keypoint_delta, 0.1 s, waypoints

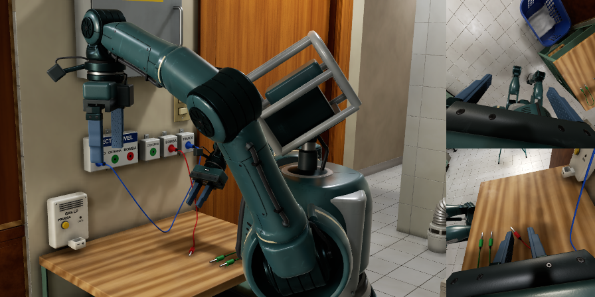R -78 547 1707, -43 70 -57, -79 0 61, 29. L -200 222 997, 0 100 0, 10 0 99, 110. Base. Camera 690, 0 21 98, 100 -2 0

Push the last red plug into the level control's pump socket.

R476543489554500487540500461 L500500500 B500500500
